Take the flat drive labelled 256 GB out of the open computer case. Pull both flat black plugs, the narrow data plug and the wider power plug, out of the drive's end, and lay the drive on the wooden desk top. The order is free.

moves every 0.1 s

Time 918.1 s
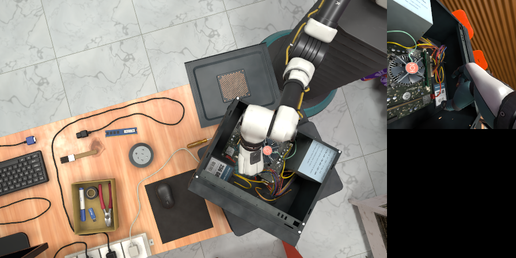C587 R540734240473596491532500405043t515507624i515587626m506544574r490540566l479539560e587719322

R506504494491515490500t500511500i500490500
R507504493490515490500t500511500i500489500
R507505493490515490500t500509500i500489500
R507505492491514490500t500509500i500488500
R506506492491514490500t500509500i500494500
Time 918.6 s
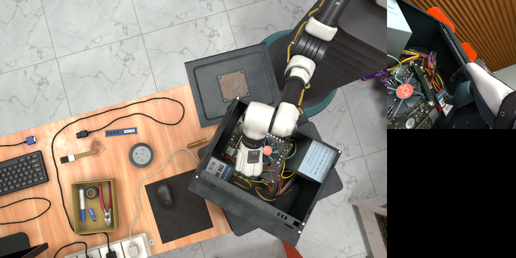C587 R543737236488597481505481402021t515521624i515571626m506544574r490540566l479539560e591725326

R505508491492511493500t500503500i500494500
R505510490495509496500t500504500
R505511489496507497500t500502499i500494499
R505511489497506497500t500502500i500499500
R504512490497505498500
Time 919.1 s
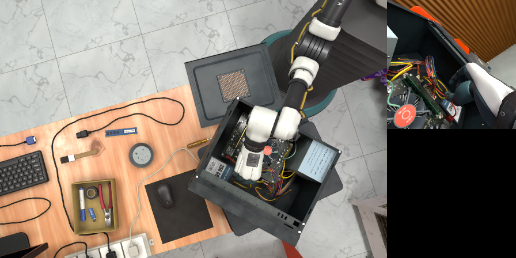C587 R545742231493596473488473405011t515528624i515564625m506544574r490540566l479539560e595727327

R503511490497505499500i500502500
R503512492499504498500
R503511495501503498500
R502511498504502499500
R502511500505501499500
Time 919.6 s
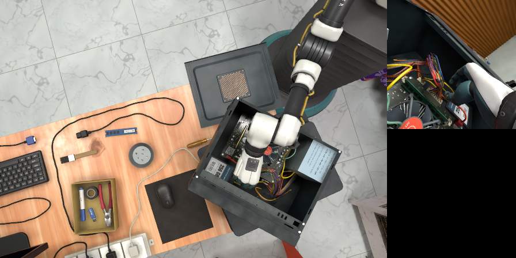C587 R546749227495596474480473406012t515528625i515566625m506544574r490540566l479539560e596727326

R501508501505500499500
R501506501504500499500
hold
R502500501501500500500
hold
hold
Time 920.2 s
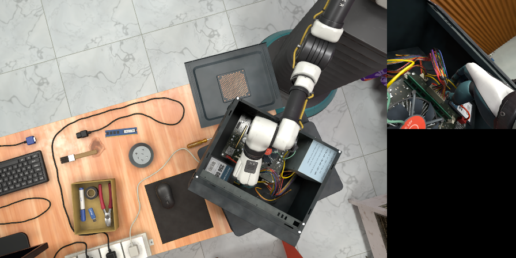C587 R546753227496598480480479404011t515529624i515566625m506544574r490540566l479539560e596725325

Rt501498500
Rt500505500i500495500
hold
Ri500495500
Rt500504500i500495500
Rt500504500i500495500
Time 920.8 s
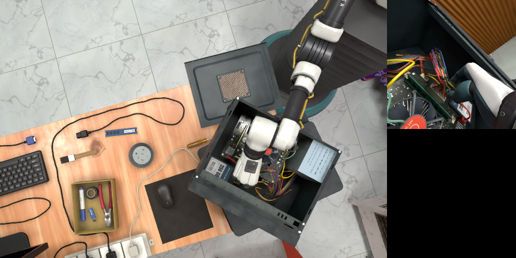C587 R546753227496598480480479404002t515535624i516559626m506544574r490540566l479539560e596725325

Rt500504500i500495500
Rt500504500i501494500
Rt500504500i501494500
Rt500504500i501494499
Rt500505500i501494498
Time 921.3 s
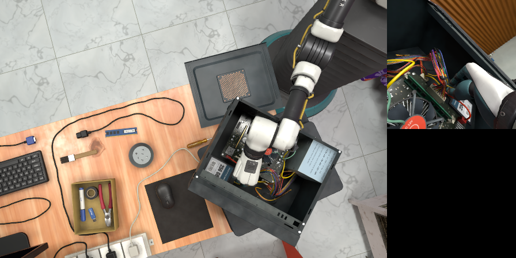C587 R546753227496598480480479404000t515539625i517553626m506544574r490540566l479539560e596725325

Rt500506500
Rt500506500
Rt500507499
Rt501504498i500498499
Rt501509497i501492498m500500499r500500499l500500499
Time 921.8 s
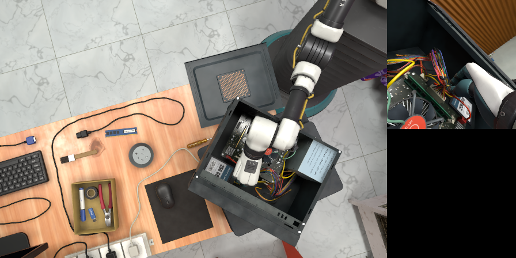C587 R546753227496598480480479404000t514542625i516553626m506544574r490540566l479539560e596725325

Rt502513495i502487496m500500497r500500497l500500497
R501496503499500499500t502515495i503486495l501500497
R500491508497501497500m500500497r500500497
R499486512496502495500i502487495m500500497r500500497l501501498
R499481513496502494500m500500497l500500498
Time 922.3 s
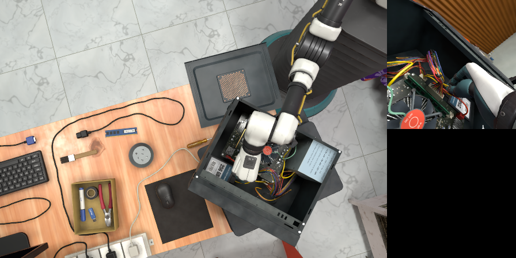C587 R546749230500597476477476406000t516543625i519552626m506544569r490540562l479540556e595727327

R499478511m500500497r500500497l500500498
R499477508501499500500m500500497r500500497l500500498
R500475505504498502500m500500497l500501498
R500474503505497503500m500500497r500501497l500501498
R501475503505497504500m500500497l500501498
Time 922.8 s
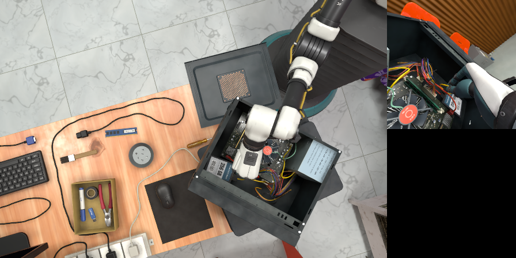C587 R545739233500598479478479405000t515543625i518552626m506544565r491540558l479541553e593726326

R500475504504497504500m500501498
R500475505505497504500r499501499l500501499
R500474505505496504500m500501499
R503478508505493504500r499502499
R508485513505490504500
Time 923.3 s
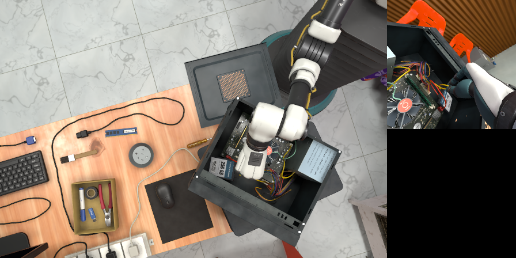C587 R545727237494599487489486402000t515543625i518552626m506545563r490542556l478542551e591720322

R511491518506488505500
R513496519505487505500
R514501519504487504500
R514505519503489504500
R513509518503490505500
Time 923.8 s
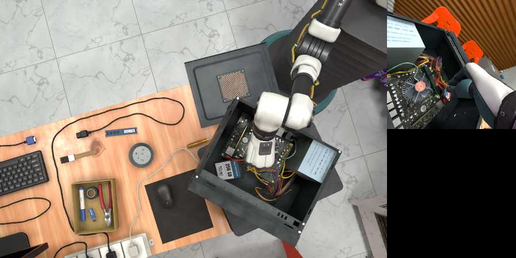C587 R550727245489599492509493401000t515543625i518552626m506545563r490543556l478542551e593723324

R511511515503490505500
R507514510503490505500
R503516503503491504500
R500516498502493504500
R498514496502495503500
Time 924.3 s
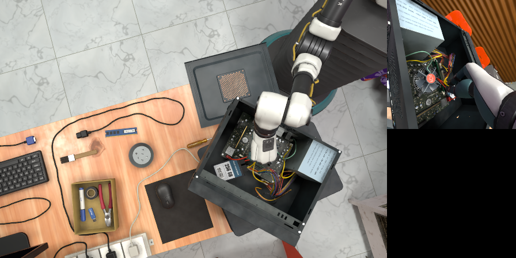C587 R552736249481598494526499403000t515543625i518552626m506545563r490543556l478542551e595727327

R498509497501497502500t501512496i501489496m500500501r500500501
R499503497t500499499i499502499m500499505r500498503l500500502
R499497497t500484500i498516500m500501507r500499505l501497505
R499491497t500480499i498520499m500499509r500499505l501497506
R498486498t500480499i497518500m500499507r500499504l501498506
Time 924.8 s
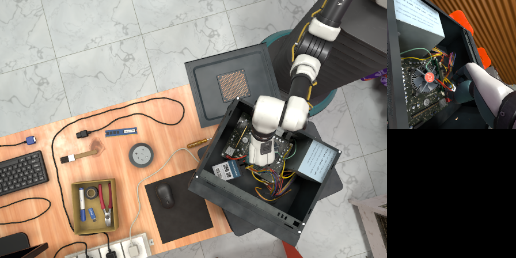C587 R550736247480598495528500404013t515528625i516567625m506544571r490541561l479539557e594726326

R497484498t500489499r500500502
R496486497500499501500t500496500i499503500r500500502
R493490496500498503500r500500502
R491494495501496504500t500491500i500509500r500500502
R489497495501496504500t500479500i500521500r500500502
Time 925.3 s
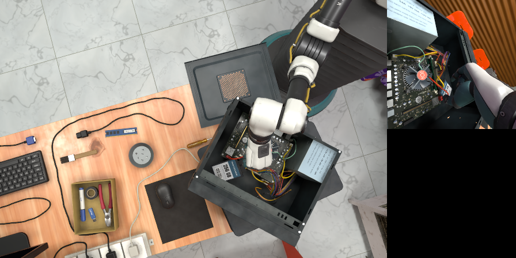C587 R546732245477597495531502405029t515517624i515578626m506543574r490541565l479539559e591722324

R488499495501495505500t500479500i500521500
R487501495501495505500r500499501
R488500495501495505500
R490500496501496504500
R493499497500497504500
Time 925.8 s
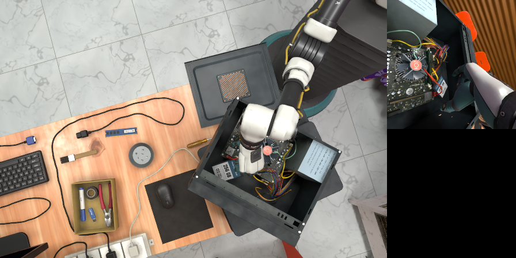C587 R539732242470595494538506408056t515498624i515595625m506543574r490540566l479539559e586717322

hold
R500498500
hold
hold
R500504499498499501500
R497509497496497502500
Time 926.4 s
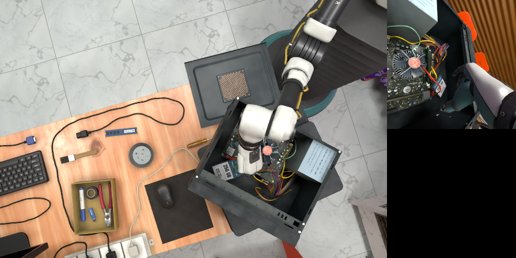C587 R538734241468594492540505408056t515498624i515595625m506543574r490540566l479539559e586717322

R495514495495496503500
R494516494494495503500
R494519493493494503500
R494520493493495503500
R496520493495496502500
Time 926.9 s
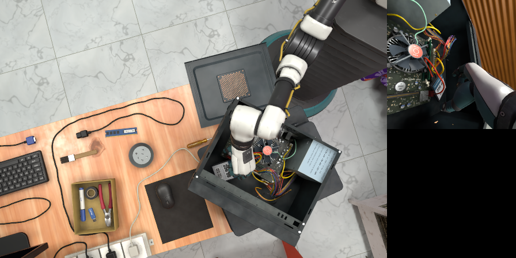C587 R534743237465591479547498412056t515498624i515595625m506543574r490540566l479539559e584721326

R498520493497498502500
R499519494498499501500
R499519494497499501500
R498517495
R499515495499500499500
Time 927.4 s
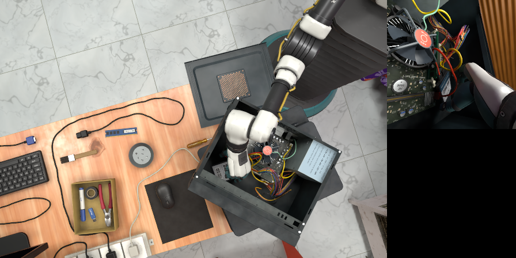C587 R533753234464590475549496413056t515498624i515595625m506543574r490540566l479539559e584722327

R498511495501501498500
R498510496503501496500
R499506496505502495500
R500503497505502495500
hold
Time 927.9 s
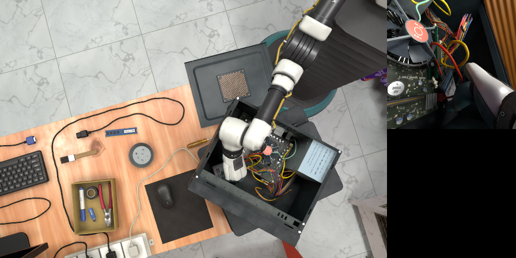C587 R532759232471594482547498412056t515498624i515595625m506543574r490540566l479539559e581716323

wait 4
R501498501
hold
hold
R501499501502501499500
R501500500503502498500t500505500i500495500
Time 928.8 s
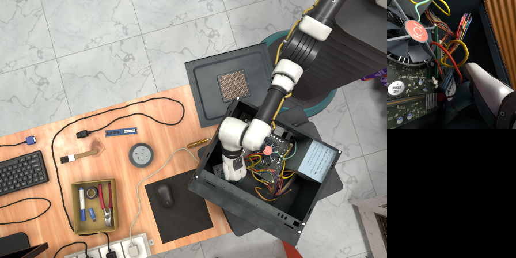C587 R531759232471594482547498412056t515499624i515595625m506543574r490540566l479539559e581715323

R502499500
Rt501504500i500495500
Rt500504500i501500500
Rt500504500i500501500
Rt500504500
Rt500504500
Rt500504500
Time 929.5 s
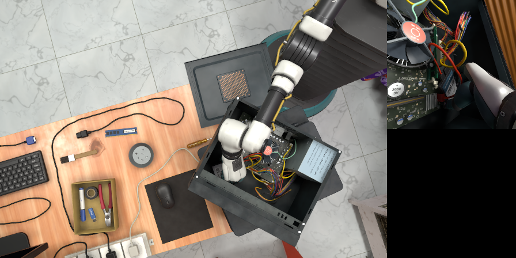C587 R532759232472595485545499411045t515508624i515593625m506543574r490540566l479539559e581713322

Rt500504500
Rt500499500i500499500
Rt500505500i500492501r500500499
Rt501512499i501485500m500500497r500500497l500500498
Rt501518498i501481500l501500497
Ri501482500m500500497r500500497
Rt500518498i501481500m500500497r500500497l501501497
Rt501518498m500500497
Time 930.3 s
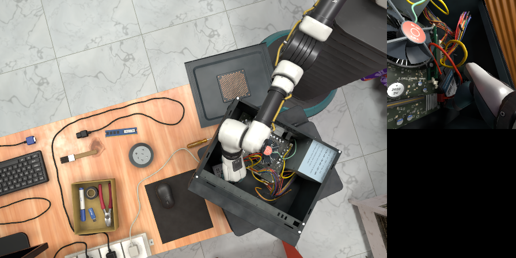C587 R531759232472595485545499411042t515510624i515590625m506544570r490540562l479539556e581713322

Rm500500497r500500497l500500498
Rm500500497r500501497l500500498
R502498500500500501500
R503497499500500503500m500500497r500501497l500501498
R505497498499500505500
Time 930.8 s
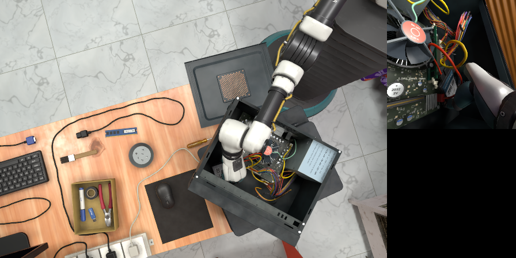C587 R532759232471594485545500411042t515510624i515590625m506544566r490541558l479540553e581714322

R505496498498500507500
R505494499496501509500m500501498r500501499l500501499
R505492500495502511500
R506487503495504510500
R507479507496506505500r499501499
